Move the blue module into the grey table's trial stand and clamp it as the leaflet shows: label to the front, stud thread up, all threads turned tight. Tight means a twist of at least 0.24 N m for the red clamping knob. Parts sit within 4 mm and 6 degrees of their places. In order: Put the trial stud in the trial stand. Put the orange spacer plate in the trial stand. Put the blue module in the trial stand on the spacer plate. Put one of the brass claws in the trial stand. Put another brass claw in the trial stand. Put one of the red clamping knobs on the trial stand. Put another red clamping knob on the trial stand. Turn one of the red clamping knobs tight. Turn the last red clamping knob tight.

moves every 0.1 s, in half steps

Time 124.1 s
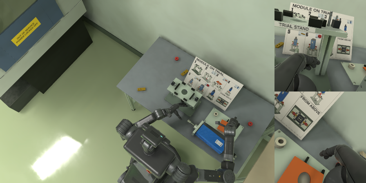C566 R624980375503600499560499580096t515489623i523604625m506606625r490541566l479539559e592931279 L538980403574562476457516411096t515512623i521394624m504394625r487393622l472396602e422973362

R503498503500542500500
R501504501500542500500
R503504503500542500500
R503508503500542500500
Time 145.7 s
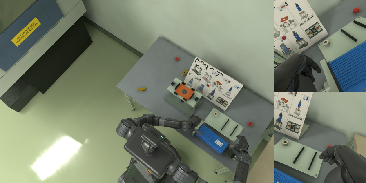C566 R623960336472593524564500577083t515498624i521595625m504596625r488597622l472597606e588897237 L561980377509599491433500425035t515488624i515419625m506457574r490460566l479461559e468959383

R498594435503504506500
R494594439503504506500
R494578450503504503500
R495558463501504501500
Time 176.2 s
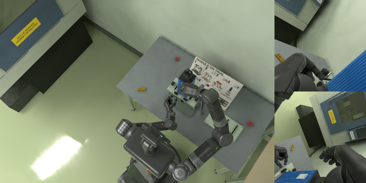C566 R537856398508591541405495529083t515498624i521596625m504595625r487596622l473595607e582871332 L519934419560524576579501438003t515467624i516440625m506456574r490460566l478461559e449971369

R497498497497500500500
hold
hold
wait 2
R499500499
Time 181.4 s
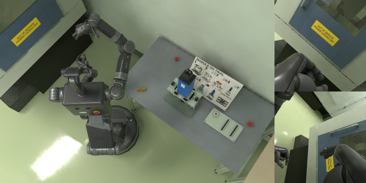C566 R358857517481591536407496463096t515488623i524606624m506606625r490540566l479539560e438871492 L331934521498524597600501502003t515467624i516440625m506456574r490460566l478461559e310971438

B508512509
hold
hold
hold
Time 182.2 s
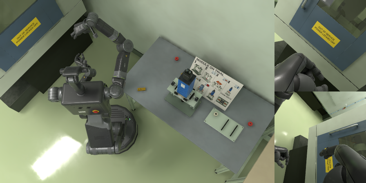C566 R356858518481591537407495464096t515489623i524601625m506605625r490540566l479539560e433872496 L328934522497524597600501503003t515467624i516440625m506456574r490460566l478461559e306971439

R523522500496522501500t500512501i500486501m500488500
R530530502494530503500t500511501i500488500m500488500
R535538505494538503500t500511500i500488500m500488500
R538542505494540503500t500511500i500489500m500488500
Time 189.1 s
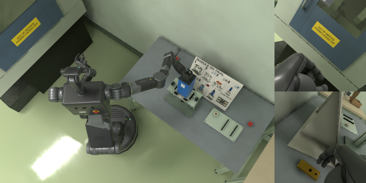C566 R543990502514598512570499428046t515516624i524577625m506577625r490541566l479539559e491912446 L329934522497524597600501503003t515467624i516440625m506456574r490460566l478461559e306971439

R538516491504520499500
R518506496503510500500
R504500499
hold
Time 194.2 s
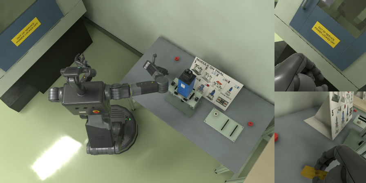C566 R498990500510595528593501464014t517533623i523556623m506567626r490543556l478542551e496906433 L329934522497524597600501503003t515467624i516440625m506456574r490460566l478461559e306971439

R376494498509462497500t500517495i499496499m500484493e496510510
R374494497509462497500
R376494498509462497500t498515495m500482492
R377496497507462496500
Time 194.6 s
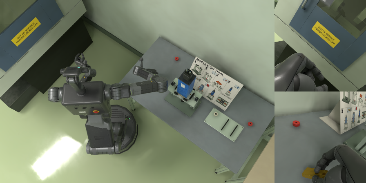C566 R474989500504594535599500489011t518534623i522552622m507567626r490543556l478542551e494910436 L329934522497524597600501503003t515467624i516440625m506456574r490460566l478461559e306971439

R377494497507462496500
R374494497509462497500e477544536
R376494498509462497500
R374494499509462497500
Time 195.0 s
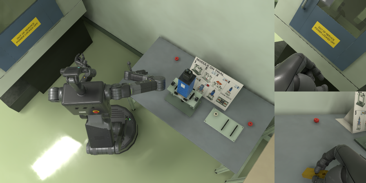C566 R450988500497592540599498514011t517533624i522552622m507567626r490543556l478542551e490918443 L329934522497524597600501503003t515467624i516440625m506456574r490460566l478461559e306971439

R376494498507462496500
R377496497507462496500e454554545
R378496498507462496500e448552547
R376494498509462497500t497516494e444550549
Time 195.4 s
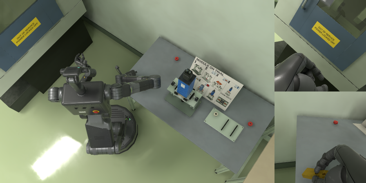C566 R426987499489590543592494538011t517533624i522552622m507567626r490543556l478542551e481930452 L329934522497524597600501503003t515467624i516440625m506456574r490460566l478461559e306971439

R377494497509462497500e440550547
R377494497509462497500e434546547
R381494498507464496500e433540546
R391494500506466497500e434532541
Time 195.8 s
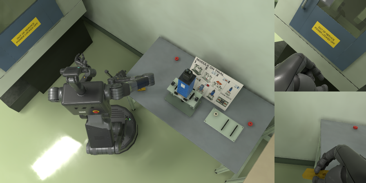C566 R403986499480588543580489559012t516533624i522552622m507567626r490543556l478542551e469939461 L329934522497524597600501503003t515467624i516440625m506456574r490460566l478461559e306971439

R414496500504474499500e449522530
R441496499504482499500e464514521
R469496499503490500500
hold
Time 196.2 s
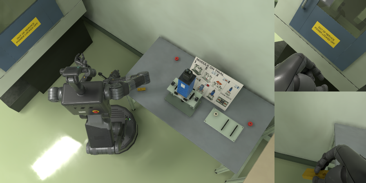C566 R390986499475587543571486569012t516533624i522552622m507567626r490543556l478542551e461942466 L329934522497524597600501503003t515467624i516440625m506456574r490460566l478461559e306971439

hold
hold
hold
hold
R500500500
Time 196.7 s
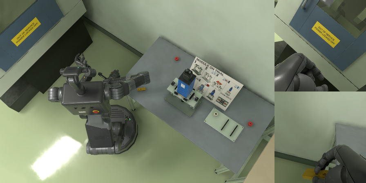C566 R390986499474587542571487570012t516533624i522552622m507567626r490543556l478542551e461942466 L329934522497524597600501503003t515467624i516440625m506456574r490460566l478461559e306971439

hold
hold
hold
hold
Lt499504501i500493502m500501504
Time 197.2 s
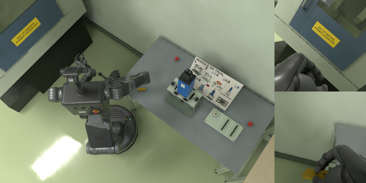C566 R390986499474587542571487570012t516533624i522552622m507567626r490543556l478542551e461942465 L329934522497524597600501503003t515467624i516440625m506456574r490460566l478461559e306971439

Lt499518503i499480503m499496521
Rt498516495 Lt499534501i504467502m497474543
Lt501539498i507465498m498446545
Lt501530496i508473496m500447529
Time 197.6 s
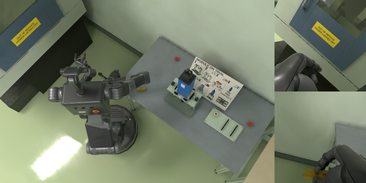C566 R390986499474587542571487570012t515532624i522552622m507567626r490543556l478542551e461942465 L329934522497524597600501503060t514496626i519408628m503434617r490460566l478461559e306971439

Lm503461509
Rt500519494i500499500m498482492 Lm502482500
hold
B499499500
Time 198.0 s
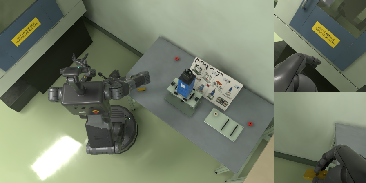C566 R390986499474587542571487570012t515532624i522552622m506566626r490543556l478542551e461942465 L329934522497524597600501503096t515512623i523395624m506394626r490460566l478461559e306971439

B495492497
B487479492
B479465488
B473457485
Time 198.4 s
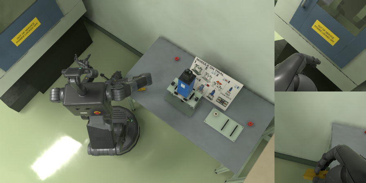C566 R397986495476587543572486568012t515532624i522551622m505566626r490543556l478542551e470942459 L337935519499525597600500501096t515512623i523394624m506393625r490460566l478461559e314971436

B473457485
Rt499517494 B477464487
B486477492
hold
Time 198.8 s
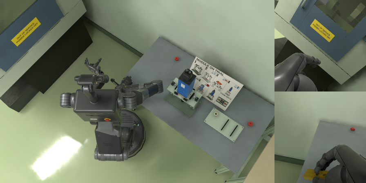C566 R418986483476587544574487566012t515532624i522551622m505566626r490543556l478542551e486942446 L359933508502524597600502497096t515512623i523394624m506393625r490460566l478461559e330971428

B499499500
B500500500
B499498499
B498497498
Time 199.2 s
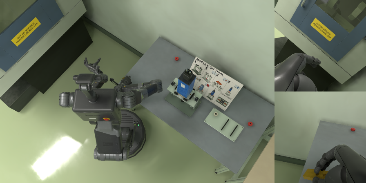C566 R416986484477587544574487566012t515532624i522551622m505566625r490543556l478542551e486942446 L357934510503524597600501497096t515512623i523394624m506393625r490460566l478461559e330971428

R506498494500500500500 B497495498
B496494498
B496494498
B496494498
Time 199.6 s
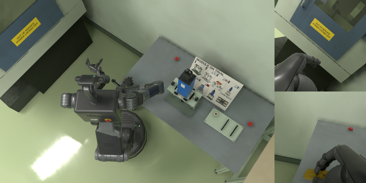C566 R420986481477587544575487565012t515532624i522551622m505566625r490543556l478542551e489942443 L361934508503524597600501496096t515512623i523394624m506393625r490460566l478461559e333971427

B496493498
R499498501 B495492497
B495491497
B494491497
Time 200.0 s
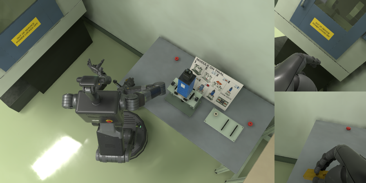C566 R423986479478587544575487565012t515532624i522551622m505566625r490543556l478542551e492942441 L364934506504524597600501496096t515512623i523394624m506393625r490460566l478461559e336971425

B494491497
B494491497
B494490497
B494490496
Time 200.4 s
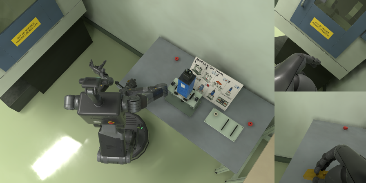C566 R428986476478587544576487564012t515532624i522551622m505566625r490543556l478542551e496942437 L369934503505524597600501495096t515512623i523394624m506393625r490460566l478461559e340971423

B494490496
B494490496
B494490497
B495491497
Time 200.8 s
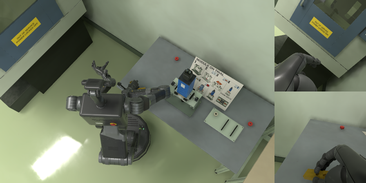C566 R433986473478587544576487563012t515532624i522551622m505566625r490543556l478542551e501942433 L374934501506524597600501494096t515512623i523394624m506393625r490460566l478461559e344971421

B495492497
Rt498517494 B495492497
B495492497
B496493498
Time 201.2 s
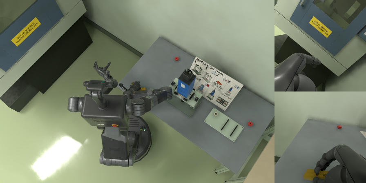C566 R436986471479587545577487563012t514532624i522551622m505566625r490543556l478542551e504942430 L378934499507524597600501493096t515512623i523394624m506393625r490460566l478461559e348971419

B496494498
B497494498
B497495498
B498496499
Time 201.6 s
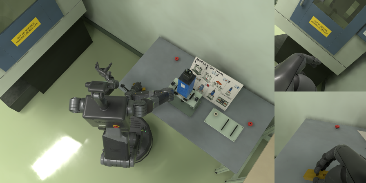C566 R439986469479587545577487562012t514532624i522551622m505566625r490543556l478542551e507942428 L381934497507524597600501492096t515512623i523394624m506393625r490460566l478461559e350971418

B498497499
hold
B499499499
hold
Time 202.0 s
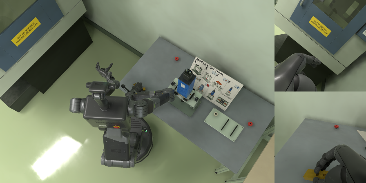C566 R440986468479587545577487562012t514532624i522551622m505566625r490543556l478542551e508942427 L382934497507524597600501492096t515512623i523394624m506393625r490460566l478461559e351971417

hold
hold
B499499500
Rm500481491
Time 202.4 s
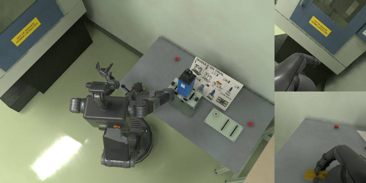C566 R440986468479587545577487562012t514532624i522551622m505566625r490543556l478542551e508942427 L382934497507524597600501492096t515512623i523394624m506393625r490460566l478461559e351971417

B499498500
B499498499
B499497499
Rt502490504i502509503m501509506r500497510l501498509 B498498499
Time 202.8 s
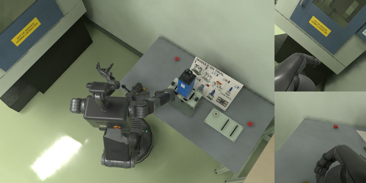C566 R441986467479587545578487562000t513543621i522552622m506552619r490543556l478542551e509942426 L383934496508524597600501492096t515512623i523394624m506393625r490460566l478461559e352971417

B498497499
Rt502491503 B498497499
Rr500500502l500500502 B498496499
Rr500500501 B500500500
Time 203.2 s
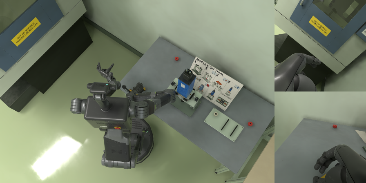C566 R443986466479587545578487562012t515533624i524560625m507561625r490540565l479539559e510942425 L385934495508524597600501492096t515512623i523394624m506393625r490460566l478461559e353971416

hold
hold
hold
hold
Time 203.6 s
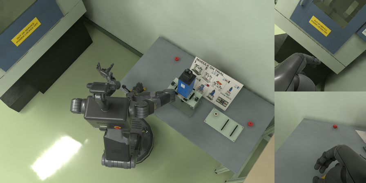C566 R442986467480587545578487562012t515533624i524561625m507561625r490540566l479539559e510942425 L384934496508524597600501492096t515512623i523394624m506393625r490460566l478461559e353971416

hold
hold
hold
hold
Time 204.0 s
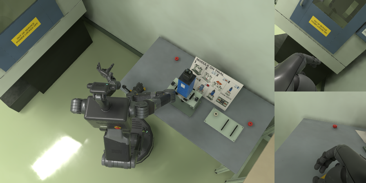C566 R443986467479587545578487562012t515533624i524561625m507561625r490540566l479539559e510942425 L384934496508524597600501492096t515512623i523394624m506393625r490460566l478461559e353971416

hold
hold
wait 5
Re502516479
Re499536453
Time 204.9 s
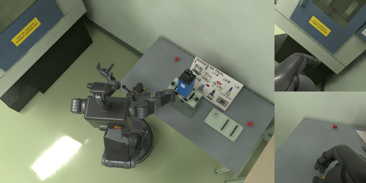C566 R442986467479587545578487562012t515533624i524561625m507561625r490540566l479539559e510943425 L384934496508524597600501492096t515512623i523394624m506393625r490460566l478461559e353971416

Re497550433
Re491552428
Re487550426
Re481548423
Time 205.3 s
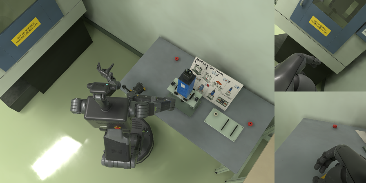C566 R442986467479587544578487562013t515533624i524561625m507561625r490540566l479539559e508952411 L384934496508524597600501492096t515512623i523394624m506393625r490460566l478461559e353971416

Re476546423
Re470544420
Re463544419
Re456540417
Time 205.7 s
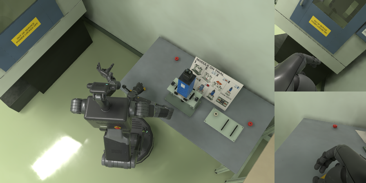C566 R442986467479587544578487562013t515533624i524561625m507561625r490540566l479539559e503961397 L384934496508524597600501492096t515512623i523394624m506393625r490460566l478461559e353971416

Re449538419
Re442534420
Re435532418
Re429526421
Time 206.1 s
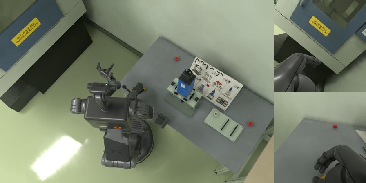C566 R442986467479587544578487562013t515533624i524561625m507561625r490540566l479539559e492968381 L384934495508524597600501492096t515512623i523394624m506393625r490460566l478461559e353971416

Re444516443
hold
hold
hold
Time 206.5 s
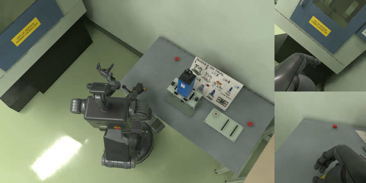C566 R442986466479587545578487562013t515533624i524561625m507561625r490540566l479539559e485970374 L384934495508524597600501492096t515512623i523394624m506393625r490460566l478461559e353971416

hold
hold
R500498503494498500500t500494500i500506500m500506500 L493496501500502500500
R503496506489494500500t500488500i500512500m500512500 L486494503500506500500
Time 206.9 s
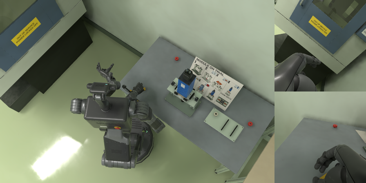C566 R443986466479588543577488562018t515530624i524563625m507564625r490540566l479539559e485970374 L384934495509524597600501491096t515512623i523394624m506393625r490460566l478461559e353971416

R504494510482488501500t500488500i500512500m500512500 L480492503500508500500
R507494513475484502500 L480494503499508501500
R505494514467480501500 L486496503
R501494510466480499500 L494498503
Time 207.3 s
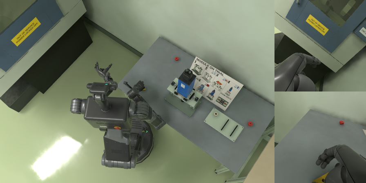C566 R443985468475593525570500572038t515521624i524573625m507574625r490540566l479539559e487970381 L381933496513525596599501487096t515512623i523394624m506393625r490460566l478461559e348971415

R487502496469482491500
R473514478475484483500
R455526463481486474500
R447532454486490469500
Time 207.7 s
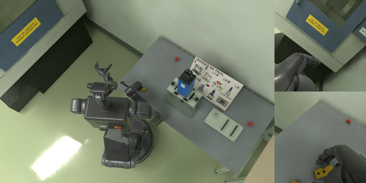C566 R438989463484599507563504578038t515520624i524574625m507574625r490540566l479539559e483970388 L381933496513525596599502487096t515512623i523394624m506393625r490460566l478461559e348971415

R454530458491494473500e464510509
R468522470495496480500e476506507
R483510486
hold
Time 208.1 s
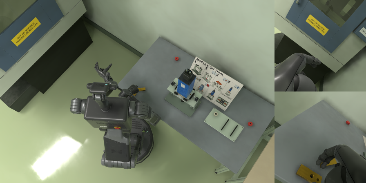C566 R433993457496600504561499579038t515520624i524574625m507574625r490540566l479539559e478972390 L381933496513525596599501487096t515512623i523394624m506393625r490460566l478461559e348971415

R500500500
hold
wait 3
L500502506
hold
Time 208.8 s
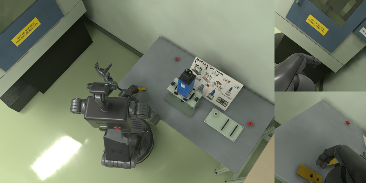C566 R433993457496600504561500579038t515520624i524574625m507574625r490540566l479539559e478972389 L381933496513525596599501487096t515512623i523394624m506393625r490460566l478461559e348971415

hold
hold
R499506501
R499516501499500499500
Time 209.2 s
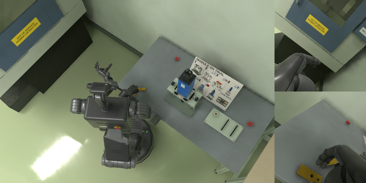C566 R433993457496600504561500579038t515520624i524574625m507574625r490540566l479539559e478972389 L381933496513525596599501487096t515512623i523394624m506393625r490460566l478461559e348971416

R500528503
R500534503
R500532503
R500524500
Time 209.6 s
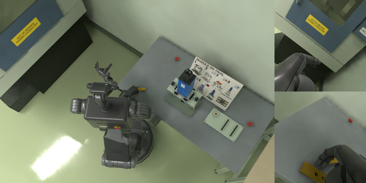C566 R433999457496600503561500579038t515520624i524574625m507574625r490540566l479539559e478972388 L381933496513525596599502487096t515512623i523394624m506393625r490460566l478461559e348971416

hold
R500504500
hold
Rm499500501
hold
Rt500506500i500495500m500495500
R500506500t500511500i500490500m500490500
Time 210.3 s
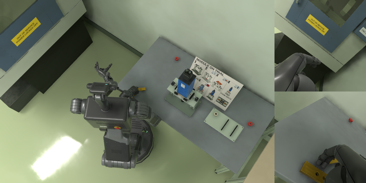C566 R433999458496600504561499579034t515522624i524571625m506572625r490540566l479539559e479972387 L381933496513525596599501487096t515512623i523394624m506393625r490460566l478461559e348971416

Rt500511500i500489500m500489500
Rt500504499i499499500m500499500
Rt501513497i499497499m500498499r500500498l500500498
Rt502520494i498493497m500495497r500500497
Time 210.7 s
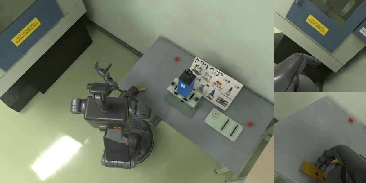C566 R433999457496600503561500579023t515527624i523566625m506565624r490540565l479539558e479972387 L381933496513525596599501487096t515512623i523394624m506393625r490460566l478461559e348971416

Rt502523493i499491497m499492497l501500497
Ri499490497m499491497r500500497 L500500503
Rr500500497l501501498
Rl500500498
R501498501r500500497l500500498
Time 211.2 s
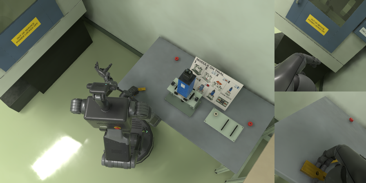C566 R433999457496600503561500579021t515529624i523565625m506565624r490540561l479540555e479972387 L381933496513525596599501487096t515512623i523394624m506393625r490460566l478461559e348971416

R503488503
R501472504r500501497l500501498
R504458507506500500500e503498517
R510452513513502502500e511496514
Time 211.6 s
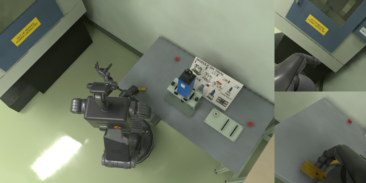C566 R433996458496600504561499579021t515529624i523565625m506565624r490541558l479541553e478972388 L381933496513525596599502487096t515512623i523394624m506393625r490460566l478461559e348971416

R518452519520502503500i499490497r499501498l500501498
R522458526524504505500
R524466527528504503500
R521476524525502503500r500502499
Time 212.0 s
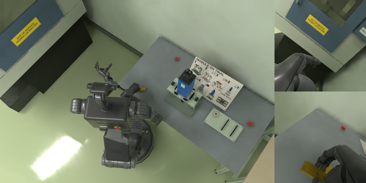C566 R437988463494598519563489577021t515529624i524565625m506565624r490542556l478542551e483971389 L381933496513525596599501487096t515512623i523394624m506393625r490460566l478461559e348971416

R514484517518502502500
hold
R501496504
hold
hold
